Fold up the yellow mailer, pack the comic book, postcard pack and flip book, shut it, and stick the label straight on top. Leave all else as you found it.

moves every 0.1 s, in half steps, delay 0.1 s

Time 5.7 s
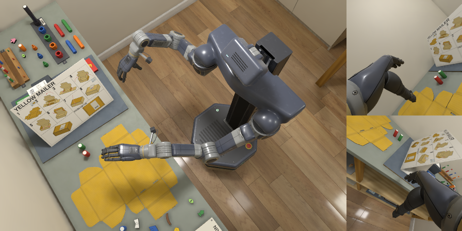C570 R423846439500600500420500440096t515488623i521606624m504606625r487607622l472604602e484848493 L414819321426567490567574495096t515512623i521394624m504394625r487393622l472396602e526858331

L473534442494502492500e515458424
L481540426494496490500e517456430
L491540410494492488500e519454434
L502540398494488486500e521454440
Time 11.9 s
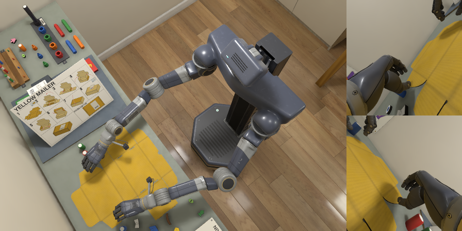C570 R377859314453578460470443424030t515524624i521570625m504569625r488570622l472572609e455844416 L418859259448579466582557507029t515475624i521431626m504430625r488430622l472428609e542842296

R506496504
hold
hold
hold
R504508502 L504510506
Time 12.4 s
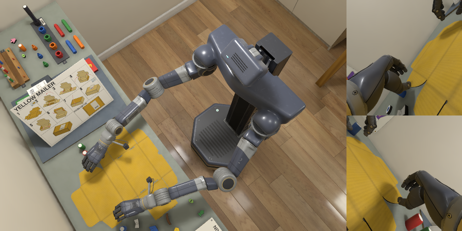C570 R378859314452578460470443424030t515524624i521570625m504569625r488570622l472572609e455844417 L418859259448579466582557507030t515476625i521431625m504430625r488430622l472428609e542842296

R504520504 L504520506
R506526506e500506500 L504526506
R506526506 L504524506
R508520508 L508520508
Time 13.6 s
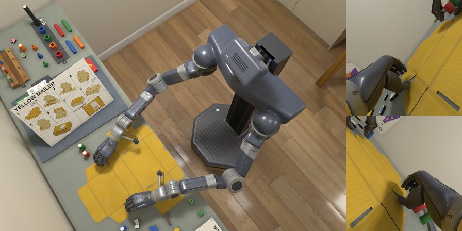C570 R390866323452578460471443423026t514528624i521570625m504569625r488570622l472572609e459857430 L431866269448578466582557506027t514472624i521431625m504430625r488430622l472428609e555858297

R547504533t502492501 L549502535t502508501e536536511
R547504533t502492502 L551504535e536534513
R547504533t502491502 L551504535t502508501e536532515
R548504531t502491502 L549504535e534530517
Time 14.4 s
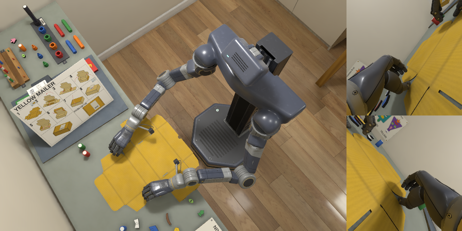C570 R409865336452578460471442424028t514526624i521570625m504569625r488570622l472572609e470871442 L451866283447578466581558506029t515475624i521431625m504430625r488430622l472428609e570872303

R506506504 Lt503508501
Rt503490501 Lt503509501
hold
R502506500 Lt503510501
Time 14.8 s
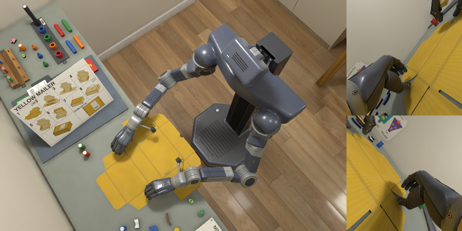C570 R410865337452578460471443423029t515525624i521570625m504569625r488570622l472572609e471872443 L453866284447578466581558506028t515474624i521431625m504430625r488430622l472428609e572873304

Re486486510
Rt504490502e474472524
Rt504490502e470464526 Lt503510501
Re470462526 Lt503511501
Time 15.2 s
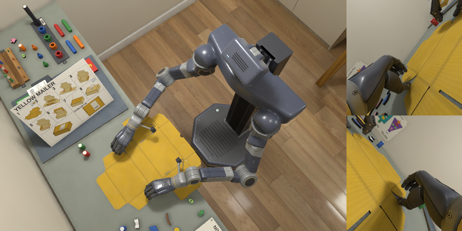C570 R410865337452578460471443423029t515525624i521570625m504569625r488570622l472572609e469869445 L453866284447578466581558506029t515475624i521431625m504430625r488430622l472428609e572873304

Re472462522
Rt504489501e482474514
hold
hold
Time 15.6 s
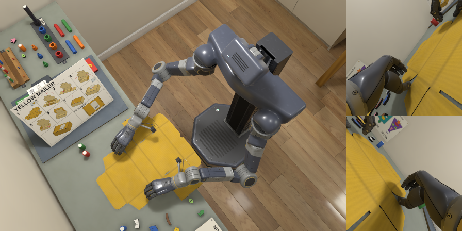C570 R410865337452578460471443423029t515525625i521570625m504569625r488570622l472572609e463862450 L453865284447578466581558506030t515475624i521431625m504430625r488430622l472428609e572873304

R500498500i500499500 L500494500
R502484498t502495501i500501500r500499500l500499500 L502476500
R506468500i500499500 L502446496
R516454504498498500500t499504499i500499500m500499500r500498500l500498500 L504422494t499500500
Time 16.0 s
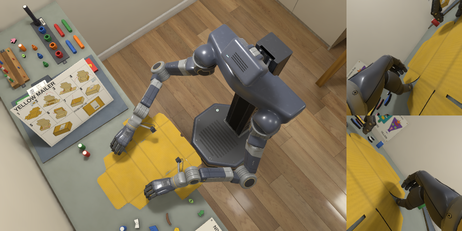C570 R410863337453579460470443423035t517519625i521570625m504569625r488570622l472572609e463860450 L453862284448579466582557507038t517484625i521431625m504430625r488430622l472428609e571872302

R534460509498494500500t498509499i500498500m500498500 L506420492504500502500t498490499i500503500m500501500
R554478515496490502500t498507499i500498500r500498500l500498500e506502524 L506434490510500502500t498492499i500501500
R574492521496488502500t499508499i500498500e521518534 L506456484522500502500t499492499i500502500m500502500
R588498523496486502500t500502500i500498500m500498500r500498500l500498500e531526536 L506478480532502504500t499497500i500499500m500501500
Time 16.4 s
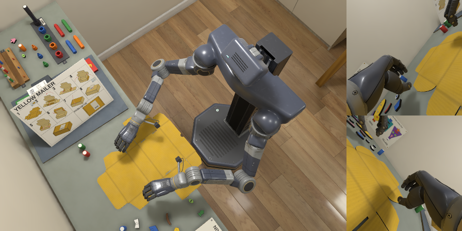C570 R419857339454577456475441423026t515526624i521568625m504567625r488568622l472570609e462859453 L453847281447580471581557510030t516477625i521432625m504431625r488430622l472428609e567864296

R596500525494484502500t500504499e537528537 L506492476536504503500
R598502527494484502500t500501500i500498500m500498500r500498500l500498500 L508498476536504503500m500499500
R598502527496482504500t500504499 L508500476538504503500
R596502527496482504500t500500501i500498500m500498500r500498500l501498500 L508500476538502503500r500501500l500501500
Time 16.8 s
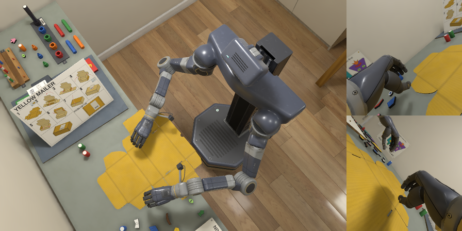C570 R440857344458574448485438423020t515530624i521565625m504565625r488566622l472568609e471866461 L454846277445584494581554523028t515475625i521431625m504432625r488430622l472428609e567861293

R596504527496484502500t500503499 L508502476536502503500
R596504527496484502500t500500501i500498500m500498500r500498500l500498500 L508504478536502505500m500501500e502494496
R594506525496484502500t500504499i500498500 L508504478538502505500
R586508523496484502500t500500501m500498500r500498500l500498500 L508504478538500503500t500499500i500501500
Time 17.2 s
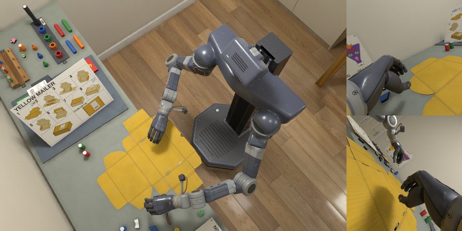C570 R461857349463571440496435424016t515532624i521563625m504563625r488564622l472566609e482871468 L455846273443580519580548536028t515475625i521431625m504431625r488431622l472429609e568860293

R566514519496488500500t500503499i500498500 L506504478536500503500
R546522513498492500500t500500501m500498500r500498500l500498500 L504504480536500503500
R526528508500494500500t500503499i500498500 L504506482536502503500
R512532504t500500501 L504506482536502503500l500501500
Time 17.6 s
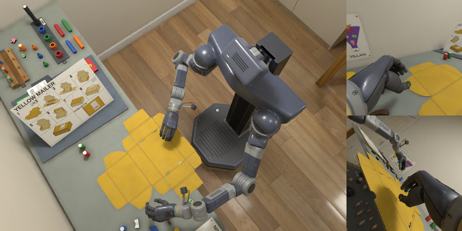C570 R474861352467569436503433426013t515534624i521561625m504561625r488562622l472564609e492873475 L456847269441570541579538548027t515474625i521432625m504432625r488431622l472429609e567860293

R504534502t500503499i500498500m500499500l500499500 L504506482536500503500
R502530502t500499500i501500500 L502506484538500503500
R500524502 L500508488538502503500
R498522500t500496501i500501500 L498506490536502503500r500501500
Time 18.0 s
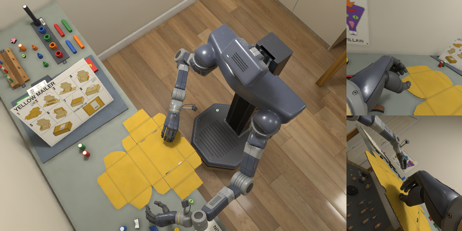C570 R475867352468569436503433426008t515537623i521560625m504560625r488561622l472563609e495873478 L456848266440554559579525557027t515474625i521432625m504432625r488431622l472430609e564859293

R498522498 L494508492534500503500
R498518500t500495502 L490506496532500504500
R500510500t500494502 L480506514522502502500
R500504502 L468502532510500500500
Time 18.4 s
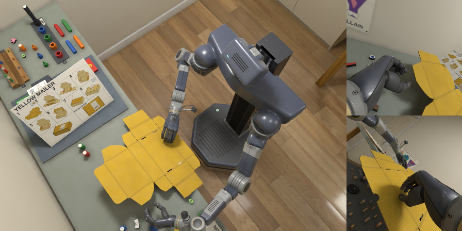C570 R474871352468570436503433426011t515534624i521561625m504560625r488561622l472563609e496873479 L454849265440536571579512560027t515474625i521432625m504432625r488432621l472430609e561858294

L461502543
L457502549500500500500e484504510
L457504549e484502510
L463502543
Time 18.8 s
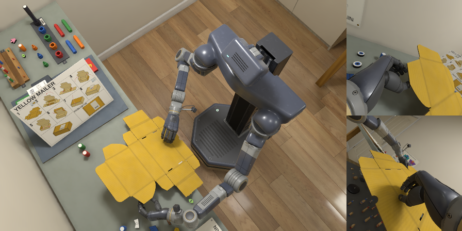C570 R474871352468570436503433426012t515533625i521561625m504560625r488561622l472563609e496873479 L445850274440535572579510560027t515474625i521432625m504432625r488432621l472430609e557859296

R500498500 L474500530
R498496498t499498500 L486498516
R490490490 L496500508
R480482482
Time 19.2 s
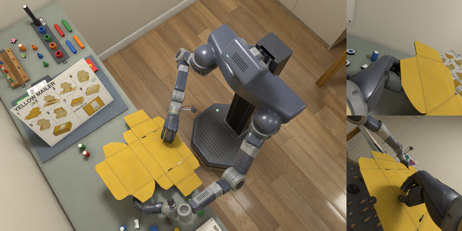C570 R474871351468570436503433426014t515531625i521561625m504560625r488561622l472563609e496873479 L440850280440535572579510560027t515474625i521432625m504432625r488432621l472430609e554860298

R476480480t499500500
R474482478t499501499 L502498500
R472484478
R472484478t499501500
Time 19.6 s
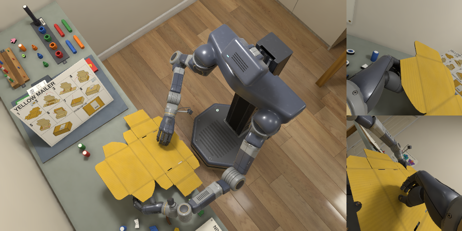C570 R468867347468570436503433426013t515532624i521561625m504560625r488561622l472563609e488872474 L440850280440535572579510560027t515474625i521432625m504432625r488432621l472430609e554860298

R472486476
R470488476
R470494476
R472500478
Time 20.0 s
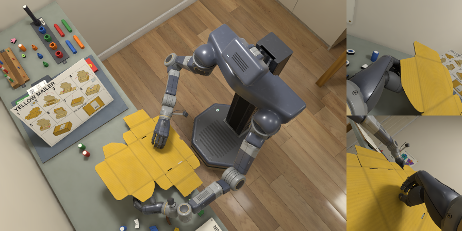C570 R462863342468570436503433426009t516536624i521561625m504560625r488561622l472563609e480870469 L440850280440535572579510560027t515474625i521432625m504432625r488432621l472430609e554860298

R480514486498502500500t497496501
R488528492494506500500t497494501
R492536498486514502500t496492502
R496534500480522500500t496489503
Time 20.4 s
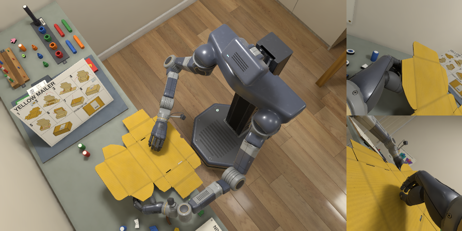C570 R459865340467567434501430428004t516542622i521561625m504560625r488561622l472563609e480871466 L440850280440535572579510560026t514474625i521432625m504432625r488432621l472430609e554860298

R496526500480522500500t496485504 Lt501500499
R496520498486518500500t497481505
R496518498492510500500t498478505 Lt502500500
Rt498476505
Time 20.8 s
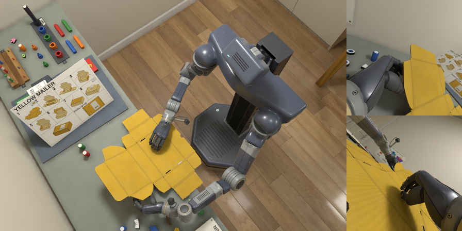C570 R459867340457557430492421439001t514544621i521561625m504560625r488561622l472563609e502884462 L441850280440534572579510560026t514473624i521432625m504432625r488432621l472430609e554860299

R494516496t499474505
Rt499472505 Lt503501500
Rt499471505
Rt500470505
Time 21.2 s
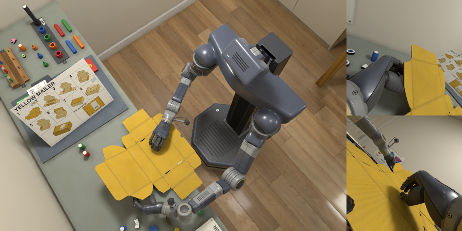C570 R459867340457556430492420440004t514541622i521561625m504560625r488561622l472563609e504885461 L440850279440534572579510560026t514473624i521432625m504432625r488432621l472430609e554860298

Rt500469505
Rt501468505
Rt501468504 Lt504500501
Rt501469503
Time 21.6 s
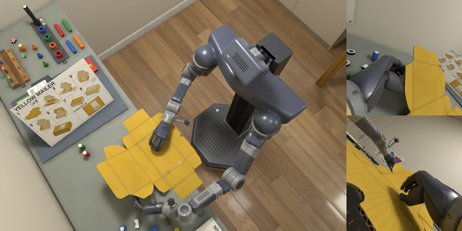C570 R459866339457556430493420440008t514537624i521561625m504560625r488561622l472563609e503885461 L441850279440534572579510560027t514474624i521432625m504432625r488432621l472430609e554860298

Rt502468502
L496496512
Rt502467502 L490492522502498500500
Rt503467503 L498494532506494498500
Rt504467503 L515496538508492498500t504502500i500499500m500499500r500499500l500499500
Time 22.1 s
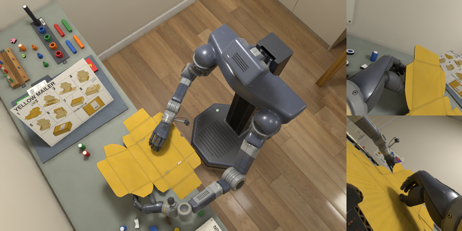C570 R458866339456556430493420441010t513535623i521561625m504560625r488561622l472563609e503885461 L440849281439534572579510561026t515473625i521432625m504432625r488432621l472430609e554861299

L531498540508488498500
Rt505467502 L543500543506488496500t502504500
L543496539504488496500t501508500i500497500m500497500r500496500l500497500
Rt506467502 L537490533502488494500t500506500i500499500m500499500r500499500l500499500e536524509
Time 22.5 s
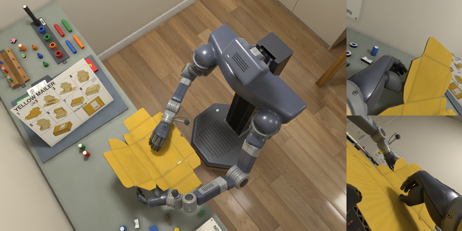C570 R458866340456556430493420441011t513535624i521561625m504560625r488561622l472563609e503885461 L446849288435531569574506567026t518473624i521431625m504431625r488431622l472429609e562869302

Rt506467502 L532486530500490494500t499511500i500495500m500495500r500495500l500495500e530514504
Rt507467502 L532486530498492494500t499511500
L537492535498494494500t499510500
L543500541498496494500
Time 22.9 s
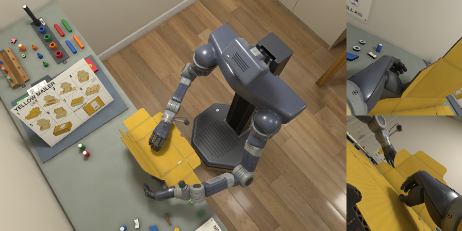C570 R458866340456556430493420441011t514535624i521561625m504560625r488561622l472563609e503885461 L453846294431533564568503573038t516480624i521427626m504427625r488427622l472425609e569873304

Rt507467502 L547512543496496492500
Rt507467502 L549520543492498490500t500503500
L541522535492500490500t499502500
Rt508467502 L524520524494500492500t499501500
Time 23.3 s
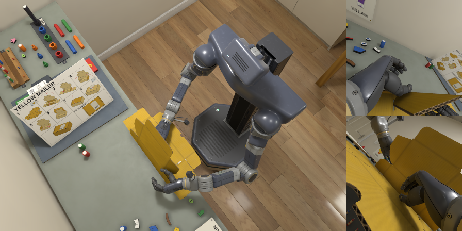C570 R458866340456556430493420441010t514535624i521561625m504560625r488561622l472563609e503885461 L464848302431539560566502575043t516484624i521426626m504426625r488426622l472424609e575879310

L504516506494500492500t499497500i500502500m500501500
L488514490494502494500t500491499i500504499m500502499r500501500l500501500
Rt503484503 L476516474490504492500t500485498i500508499m500504499
Rt501499500i500497499m500498499 L471520462486504490500t501480496i500510498m500506499r500504500l500504500e485472462
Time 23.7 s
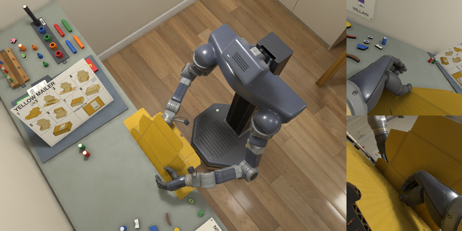C570 R458866340456556430493420441010t515535624i521561625m504560625r488561621l472563609e503885461 L466852303433546559567502575039t516481624i521428625m504427625r488426622l472424609e576879311

Rt501504499i500496499 L477518458484504490500t501479495i500512498m500507499
Rt501495502i500500501m500501500 L491514462486502492500i500510498m500507499r500505500l500505500
Rt501490504i500502501 L501514464486502494500t498494499m500506499
Rt501486505 L509514464486504494500t498501501m500505500r500505500l500505500
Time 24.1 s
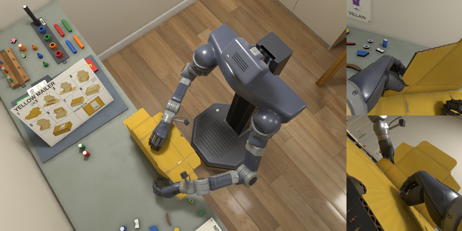C570 R458868340457557430492421440000t514544621i521558625m504559624r488561621l472563609e503886461 L461856295439556555569504572004t519457619i521441623m504434624r488430622l472428609e573874304

Rt501484505 L511514460486506496500t498504502i500501500
Rt502482504 L513514460488506498500i500501501m500502501r500505500l500505500
Rt502481504 L516510468488506498500t499498500i500503500m500503500
Rt503480504 L522502482486506498500t500496499i500504499m500503499r500505500l501505500
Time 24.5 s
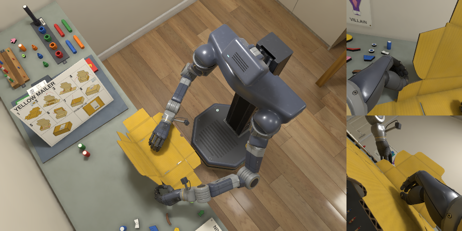C570 R458867340457557430492420440003t514542623i521560626m504561625r488561621l472563609e503886461 L463860287443563552572509569002t517458620i521443623m504439624r488435622l472433609e574872301

Rt503478504 L528494502488504498500t501489496i499508497m500505498
Rt503477504 L534490519490502498500t501489496i499508498m500505499r500505500l500505500
Rt503476504 L539492533490498498500t500498500i500504500m500502501l500503500
Rt504475504 L541496543488496498500t499507503i500501501m500499502r500503500l500503500e530522524
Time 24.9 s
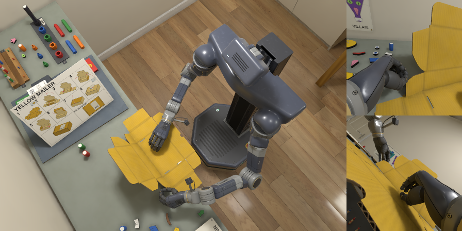C570 R458867340456557430493420440005t514540623i521560626m504561625r488561621l472563609e503886461 L469859285445569548574514565000t516453619i520444623m504444623r488440622l473438609e578872301

Rt504474504 L535498553486494498500t499513505i501496501m500497502r500501500l500501500e526524528
Rt504473503 L527496560482490498500t500509504i500498501l500501500
Rt505472503 L509492560476484496500t501499500i500502499m500501499
Rt505471503 L487488558474478496500t502486495i499508497m500504498
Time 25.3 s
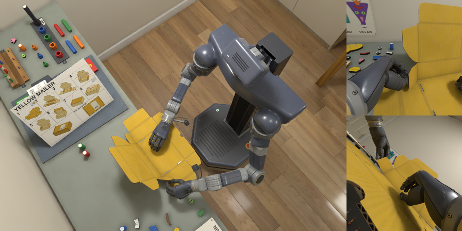C570 R458867339456556430493420440006t514539623i521560626m504561625r488561621l472563609e503885461 L477859295443574537571521567005t515462623i521442625m504442625r488443622l472441609e583878308

Rt505470504 L471486550474476496500t503481493i499510496m500506498
Rt505469504 L463488543474474498500t502487495m500504499
Rt505468504 L454494533472474500500t502492497i500506498
Rt505468504 L444498525472476500500t500510503i501497501m500497502e440484497
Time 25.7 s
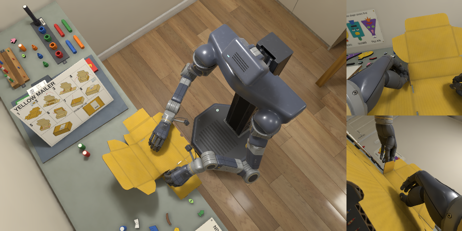C570 R458867339456556430493420440008t515538622i521560626m504561625r488561621l472563609e503885461 L472857305441580511559533574000t515454621i520445624m504446623r488443622l472441609e575879310

Rt505467504 L440510519474480502500t500503501i500499500m500498501e446484499
Rt506466504 L442522517476484502500t500508503i500497501m500497502
L450534511482488502500t500499500i500499500m500499500
Rt506465503 L458540503486490502500t501494499i500502500m500502500
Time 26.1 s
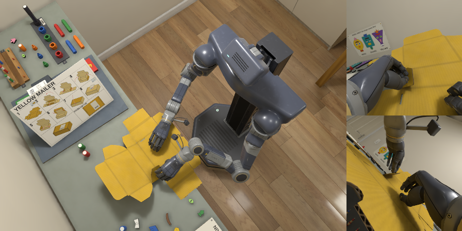C570 R458866339456556430493420441008t515537623i521560626m504561625r488561621l472563609e503885461 L460859309440579486547548574000t515459623i521444624m504444625r488443622l472441609e563876310

Rt506464502 L472532498492492502500t501491497i500505499m500503499
L488516498i500504499
Rt506463502 L504492498500502500500t500507502i500499501m500498501
L518470496504506500500i500499501m500497501
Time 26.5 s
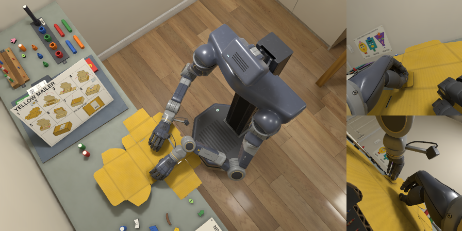C570 R458866339456556430493420441009t515537624i521560626m504561625r488561621l472563609e503885461 L453865308440577478542554573000t515455622i521445625m504446624r488443622l472441609e560876313

L532450482506510500500
L541442465508514500500t500504501m500499500e530488468
L545450449508516502500e545490465
Rt506462501i500501500m500501500r500501500l500501500 L545466439506516504500t500503500i500498500m500499500r500499500l500498500e556498475
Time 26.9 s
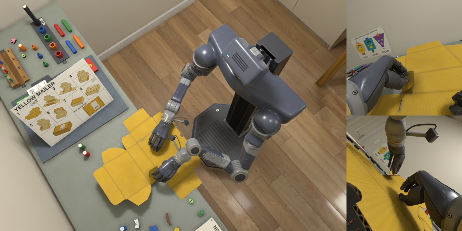C570 R458866339456556429493420441009t515536624i521560626m504561625r488561621l472563609e503885461 L459856305439578485547551572003t515462624i521444626m504443625r488443622l472441609e564875309

R496514502508500494500t506463501 L541478449502514504500e554502485
R492506500512498490500t506462501i500502500m500502500r500502500l500503500 L538482469498510504500m500498500r500498500e544504491
R486494500516494482500t505462501i500503500m500503500r500503500l500504500 L534484487496510502500t500502500i500498500m500497500r500497500l500498500
R478480498522492476500t504464500i500504500m500503500r500504500 L534486497496510502500
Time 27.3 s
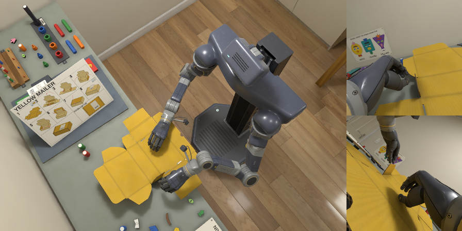C570 R457865339458559431491422438015t517532624i521561626m504562625r488562621l472564609e500885460 L468850294436576493553551568007t515465624i521442626m504442625r488442622l472439609e575875305

R474468496524490474500t501466499i500505500m500504500r500505500l500504500 L534488503496508502500t500503500i500497500m500497500r500497500l500497500
R476462496522490474500t498472498i500505500m500505500r500505500l500504500 L534488507496508500500
R482464496518492478500t496476496i500512500m500512500r500511500l500512500 L528490508496508500500t500510500i500490500m500491500r500491500l500491500
R488468498512494484500t496494498i500518500m500518500r500514500l500519500 L520494506496506500500t500516500i500484500m500487500r500488500l500488501
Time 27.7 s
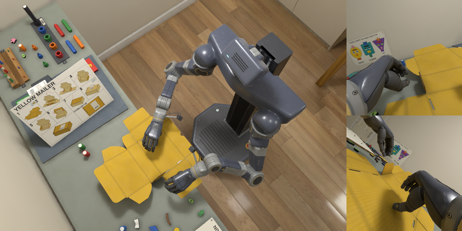C570 R453860339476576439482435426052t521499624i521567625m504566625r488567622l472569609e477873458 L475847294434575496557553563013t515467624i521439625m504439625r488438622l472437609e582876306

R494480500506498490500t496502501i500524500m500524500r500521501l500523498 L512496504t500514500i500486500m500486500l500488500
R500490500t498501502i500526500m500521501r500522501l500522495 Lr500491500l500491500
R502498500500500500500t499496501i500522499m500522500r500522500l500516493
Rt499494499i500513498m500516500r500515499l500510495
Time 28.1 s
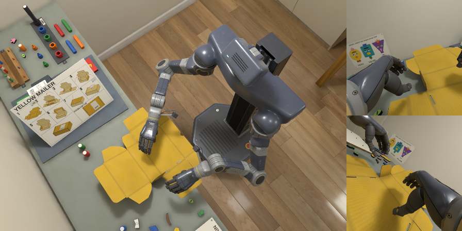C570 R451855338485581443478441422083t516493624i521593626m504591626r488589623l472594608e469866457 L478846295434575496558554560042t515482624i521424626m504425625r488426622l472424610e584877306

R502500502t499497499r500510499l500506497
Rr500506499
hold
R500500500 L500500502
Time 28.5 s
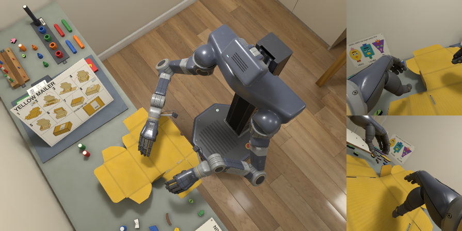C570 R451855338484581444478441422096t516488623i521604625m504606626r488605622l472603603e469866457 L478846295434575496558554560044t515483624i521424626m504424625r488423622l472421610e584877306

hold
hold
R502500502 L502500500
hold
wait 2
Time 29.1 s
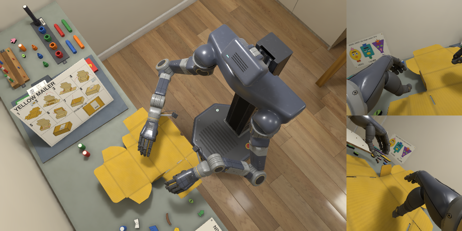C570 R451855338484581443478441422096t515488623i521604625m504606626r488607621l472605602e469866457 L478847295434575496558554560044t515483624i521424626m504424625r488423622l472421610e584877306

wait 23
Le516482480
Le529460456
Le535448445
Le533442445
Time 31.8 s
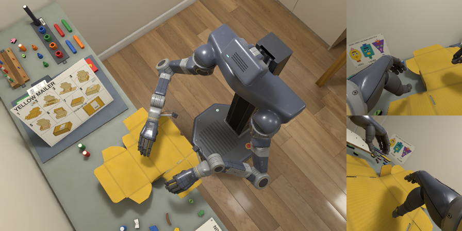C570 R451855338484581443478441422096t515488623i521604625m504606626r488607621l472605602e469865457 L478847295434575496558554560044t515483624i521424626m504424625r488423622l472421610e587873302

Le531436448
Le527432450
Le523428454
Le521422458
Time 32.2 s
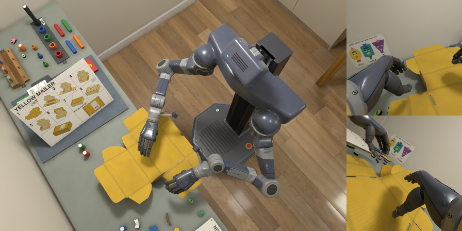C570 R451856338484581444478441422096t515488623i521604625m504606626r488607621l472605602e469866457 L478847295434575496558554560044t515483624i521424626m504424625r488423622l472421610e594859290

Le517418462
Le513414466
Le508416472
Le504416478
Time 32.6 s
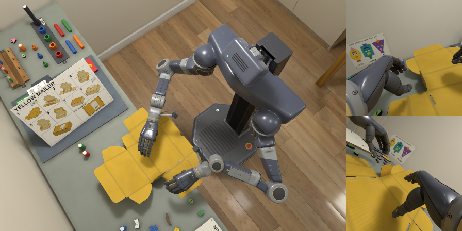C570 R451856338484581443478441422096t515488623i521604625m504606626r488607621l472605602e469866457 L478847295434575496558554560044t515483624i521424626m504424625r488423622l472421610e598842282

Le500434486
hold
hold
hold
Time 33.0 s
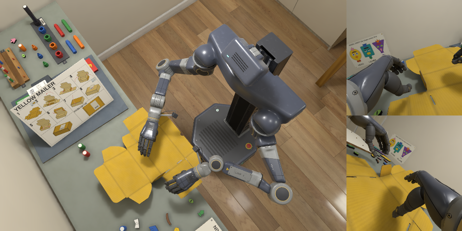C570 R451855338484581444478441422096t515488623i521604625m504606626r488607621l472605602e469866457 L478847295434575496558554560044t515483624i521424626m504424625r488423622l472421610e598829279

hold
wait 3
B496499500
B485497500
B470495500
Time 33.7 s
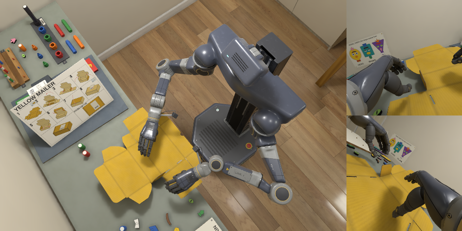C570 R451856338484581444478442422096t515488623i521604625m504606626r488607621l472605602e469866457 L478847295434575496558554560044t515483624i521424626m504424625r488423622l472421610e599829279

B458493499
L508492510 B457492499
B466493499
B482497500
